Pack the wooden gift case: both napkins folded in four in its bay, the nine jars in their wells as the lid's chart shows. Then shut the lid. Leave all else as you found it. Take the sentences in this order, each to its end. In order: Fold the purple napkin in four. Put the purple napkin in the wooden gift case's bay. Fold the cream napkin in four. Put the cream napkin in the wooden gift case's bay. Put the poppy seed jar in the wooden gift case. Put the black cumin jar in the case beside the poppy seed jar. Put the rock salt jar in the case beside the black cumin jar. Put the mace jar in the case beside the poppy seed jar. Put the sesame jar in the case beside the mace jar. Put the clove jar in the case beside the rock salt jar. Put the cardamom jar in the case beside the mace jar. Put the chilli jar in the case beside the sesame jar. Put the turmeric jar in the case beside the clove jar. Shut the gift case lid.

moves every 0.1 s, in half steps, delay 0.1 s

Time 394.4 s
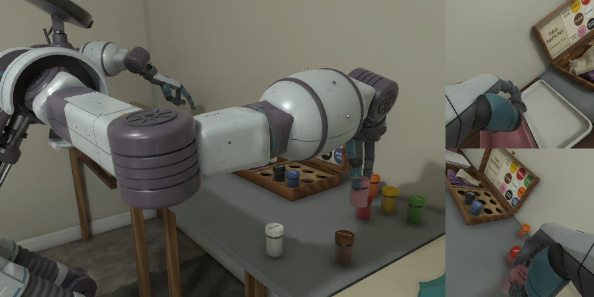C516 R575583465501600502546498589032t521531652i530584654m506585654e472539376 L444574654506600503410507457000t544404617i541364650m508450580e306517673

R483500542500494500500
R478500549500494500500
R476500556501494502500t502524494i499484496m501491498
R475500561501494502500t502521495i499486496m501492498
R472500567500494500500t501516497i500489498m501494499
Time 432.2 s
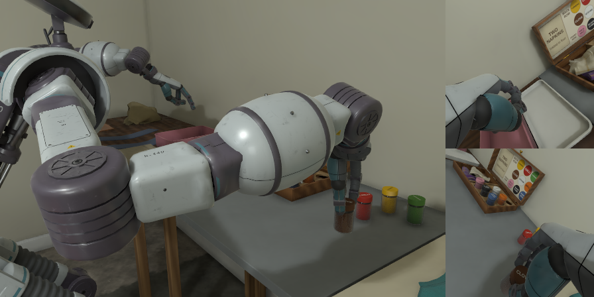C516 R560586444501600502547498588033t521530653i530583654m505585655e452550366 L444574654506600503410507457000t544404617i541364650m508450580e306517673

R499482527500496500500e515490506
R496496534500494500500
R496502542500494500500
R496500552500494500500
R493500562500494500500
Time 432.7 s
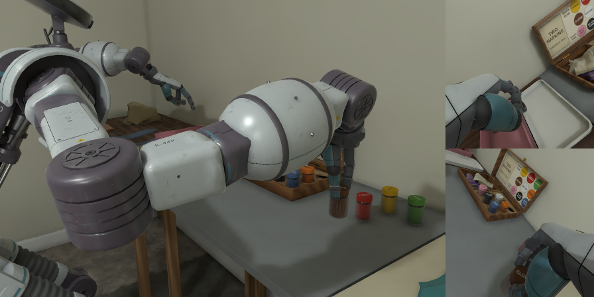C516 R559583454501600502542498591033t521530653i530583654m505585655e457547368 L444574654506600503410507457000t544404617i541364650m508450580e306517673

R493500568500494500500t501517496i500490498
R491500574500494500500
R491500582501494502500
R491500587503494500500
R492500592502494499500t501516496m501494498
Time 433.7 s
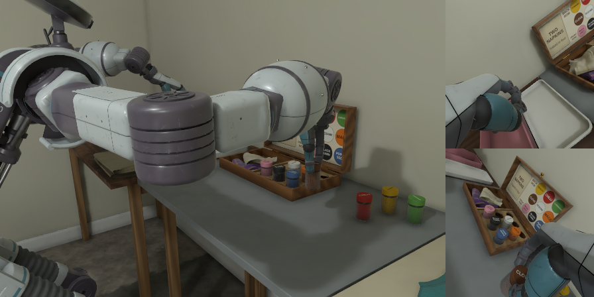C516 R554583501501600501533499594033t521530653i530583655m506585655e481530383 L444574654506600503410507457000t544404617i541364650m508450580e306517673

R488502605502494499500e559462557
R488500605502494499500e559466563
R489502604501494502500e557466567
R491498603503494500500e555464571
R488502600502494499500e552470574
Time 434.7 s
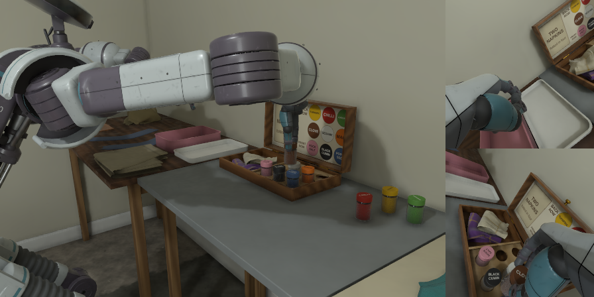C516 R548584552500600502522498598033t521530653i530583655m506585655e508514420 L444574654506600503410507457000t544404617i541364650m508450580e306517673

R492498573502496499500
R493500565500494500500
R493500558500494500500
R496502549502494499500
R496500539502494499500
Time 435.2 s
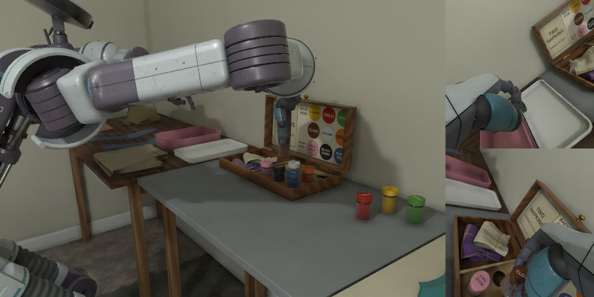C516 R546584569500600502517498598033t521530653i530583655m506585655e514510435 L444574654506600503410507457000t544404617i541364650m508450580e306517673

R497500528500494500500
R498504523500496500500
R500514516
R499528511502498499500
R499540508
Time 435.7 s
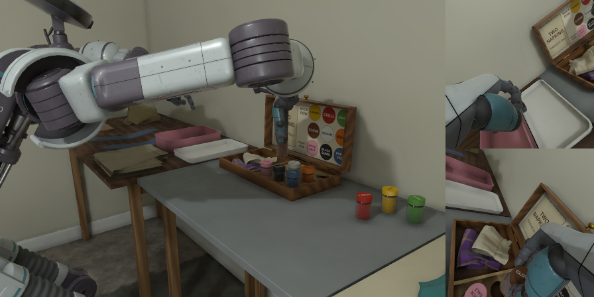C516 R546587575500600502514498599033t521530653i530583655m506585655e516510441 L444574654506600503410507457000t544404617i541364650m508450580e306517673

R499544506500498500500e506522508
R500542503
R498536501
R498524501
R500514500
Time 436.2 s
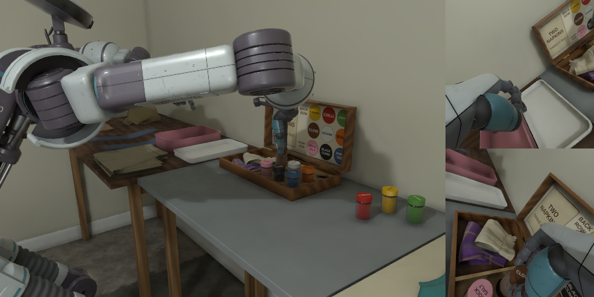C516 R546597576500600502513498599033t521530653i530583655m506585655e517514443 L444574654506600503410507457000t544404617i541364650m508450580e306517673

hold
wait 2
R498502501
R498506501
R497512500
R499518498
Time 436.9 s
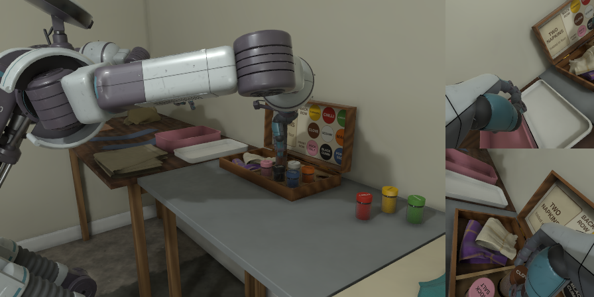C516 R546598576500600502513498599033t521530653i530583655m506585655e517515443 L444574654506600503410507457000t544404617i541364650m508450580e306517673

R500520500
R500520500t502517496i499490497
R500520500
R500520500
R500514500
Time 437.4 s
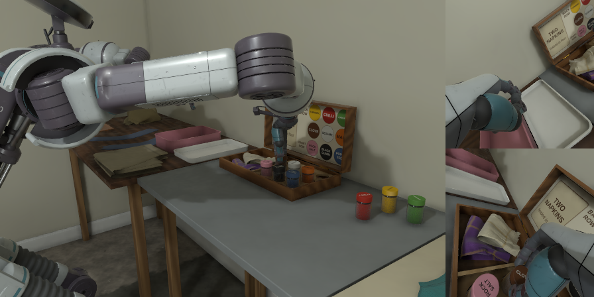C516 R546604576500600502513498599033t521530653i530583654m506585655e518517444 L444574654506600503410507457000t544404617i541364650m508450580e306517673

R500510500
Rt502518496i500489497m500493498
hold
Rt502519496
hold
R500504500t501514497i499491498m501495499
Rt500505499i500497499m500498499
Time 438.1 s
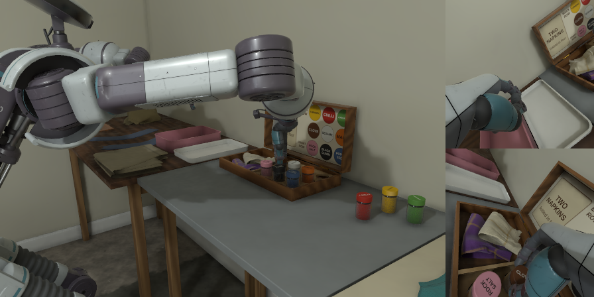C516 R546605576501600502513498599034t521530653i530583654m506585655e518517444 L444574654507600503410507457000t544404617i541364650m508450580e306517673

Rt500499500i500501500m499500500
Rm500501500
Ri500501500
Rt500499500i500501500m500501500
Rt500497500i500503500m500503500
Rt500493500i500508500m500508500
Rt500493500i500508500
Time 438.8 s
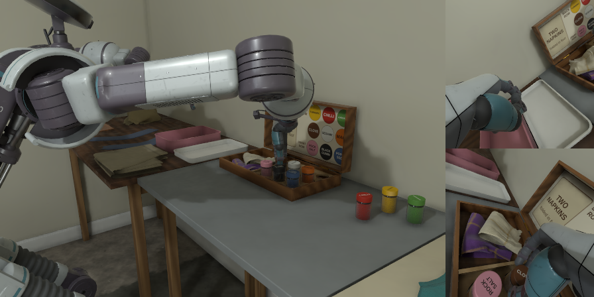C516 R546605576500600502513498599040t521527653i530587654m505588655e518517444 L444574654506600503410507457000t544404617i541364650m508450580e306517673

Rt500496500
Rt500499500
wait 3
R500486500
R500470500i499501500
R502452499
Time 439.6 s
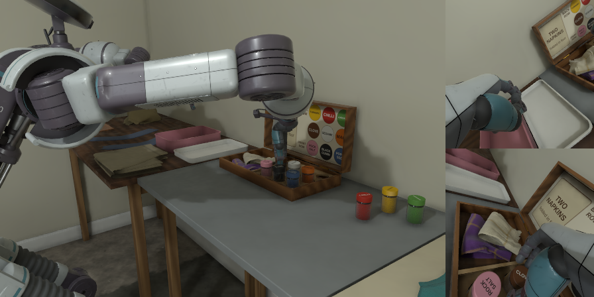C516 R546604576500600502513498599052t521521653i530594654m505594655e518517444 L444574654506600503410507457000t544404617i541364650m508450580e306517673

R505446493t500499500i500502500m500501500
R515454483500502500500i500501500e492490478
R523470471499506498500e490496469
R531488462499508498500
R536496458500510497500
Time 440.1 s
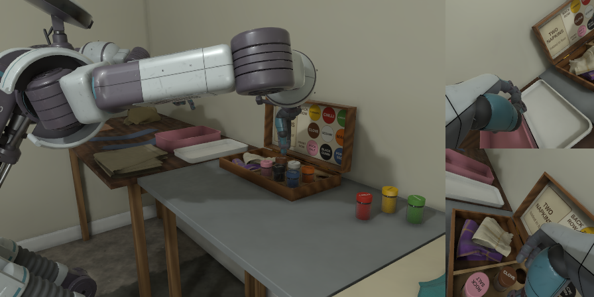C516 R549593572501600502516498599054t521521653i530595654m505595655e516514440 L444574654507600503410507457000t544404617i541364650m508450580e306517673

R541500452499510496500
R542498448497510497500
R547498444497510497500
R549500440497510497500
R552502434499510496500e486512460
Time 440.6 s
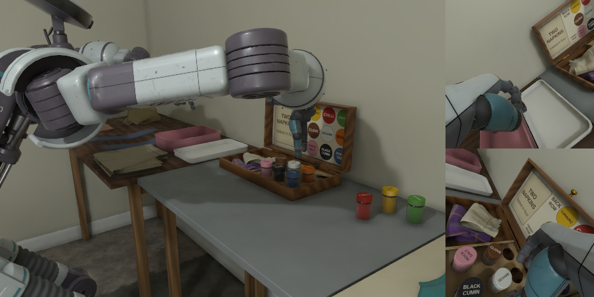C516 R560593558504600500524499597054t521521653i530595654m505595655e513514431 L444574654507600503410507457000t544404617i541364650m508450580e306517673

R557500433499512496500t500499500i500501500m500501499e484516459
R557500431497512497500
R557500431497510497500
R559498429499510496500
R560502428499510496500
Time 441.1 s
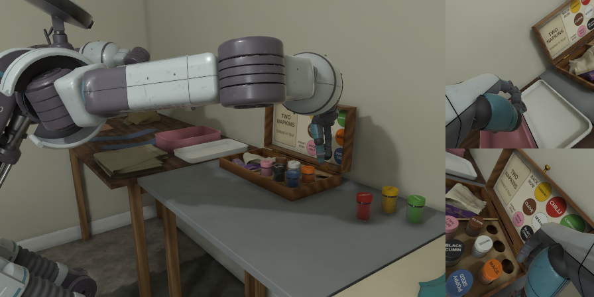C516 R577593538507600499535499594056t521520653i530596654m505596654e508517419 L444574654507600503410507457000t544404617i541364650m508450580e306517673

R562502427497510497500
R560500425497510497500
R560500428498510494500
R560500428498512494500e491514479
R559500429497512497500
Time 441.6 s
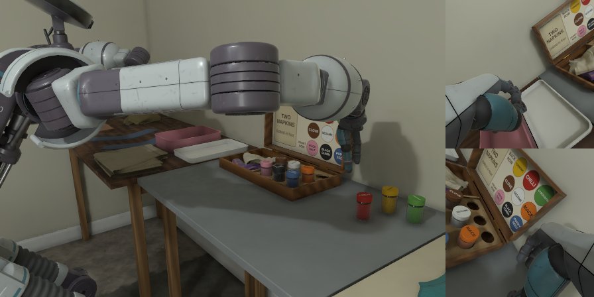C516 R592593521511599497542498591056t521520653i530596654m505596654e505519414 L444574654507600503410507457000t544404617i541364650m508450580e306517673

R557502431497510497500
R555504435499510496500
R552500437499510496500t500499500i500501500m501501500
R547498441498510494500
R547498444496510495500
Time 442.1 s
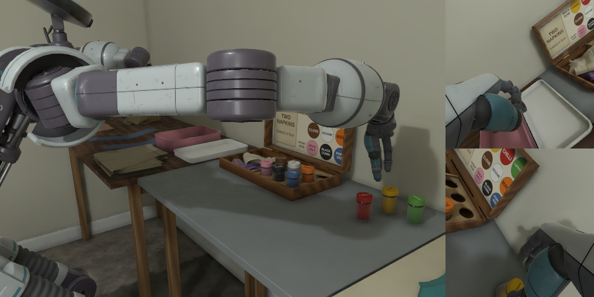C516 R606593503513599495551498586057t521520653i530597654m506597654e504521410 L444574654506600503410507457000t544404617i541364650m508450580e306516673

R544500449497512497500
R540502454499512496500
R534504460498510494500
R529502463496510495500e496508495
R523500471497510497500e499504498
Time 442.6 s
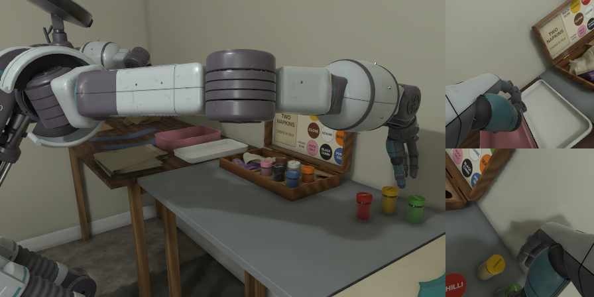C516 R617593490516598491560498580057t521519653i530597654m506597654e503522410 L444574654507600503410507457000t544404617i541364650m508450580e306516673

R520504476499510496500e497502497
R515516483e503504500
R510536487
R507548492
R503554495
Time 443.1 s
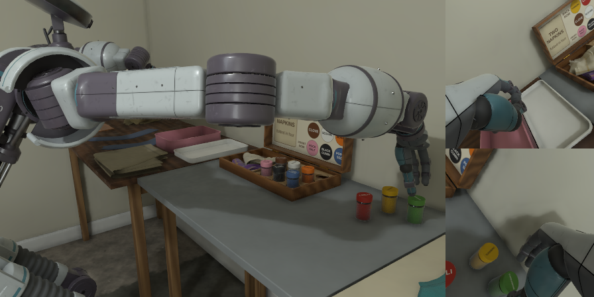C516 R621600485517598490563497578057t521519653i530597654m506597654e504523410 L444574654507600503410507457000t544404617i541364650m508450580e306516673

R502544499
R500530500
R498516501
hold
hold
